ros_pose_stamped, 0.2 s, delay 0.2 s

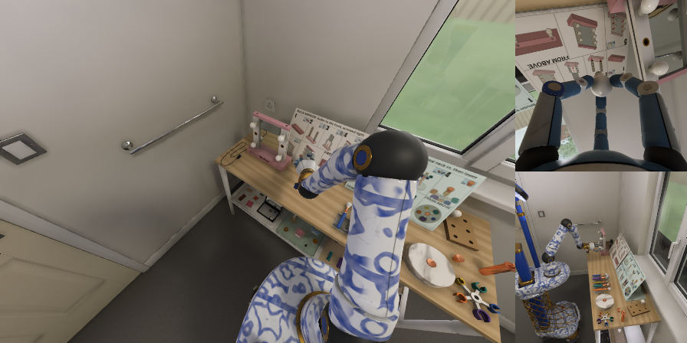R 624 179 218, 92 15 -37, 16 70 69, 28, tips 0 -21 146, 20 12 146, -19 10 146. Base. Head 22 50. Camera 12 180 805, 60 24 -77, 38 -93 0
pose: {position: {x: 0.6238, y: 0.1786, z: 0.2177}, orientation: {x: 0.276, y: 0.780, z: 0.269, w: 0.493}}
gripper: {position: 0.0277}
thumb: {thumb_x: 0.0000, thumb_y: -0.0209, thumb_z: 0.1462}
index: {index_x: 0.0198, index_y: 0.0115, index_z: 0.1460}
middle: {middle_x: -0.0189, middle_y: 0.0105, middle_z: 0.1461}
base: {forward: 0.0000, left: 0.0000, turn_left: 0.000}
head: {pan: 0.385, tilt: 0.871}

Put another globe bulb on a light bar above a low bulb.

pose: {position: {x: 0.6465, y: 0.2783, z: 0.1771}, orientation: {x: 0.188, y: 0.739, z: 0.162, w: 0.627}}
gripper: {position: 0.0132}
thumb: {thumb_x: 0.0000, thumb_y: -0.0108, thumb_z: 0.1419}
index: {index_x: 0.0070, index_y: 0.0044, index_z: 0.1397}
middle: {middle_x: -0.0065, middle_y: 0.0020, middle_z: 0.1401}
base: {forward: 0.0000, left: 0.0001, turn_left: 0.000}
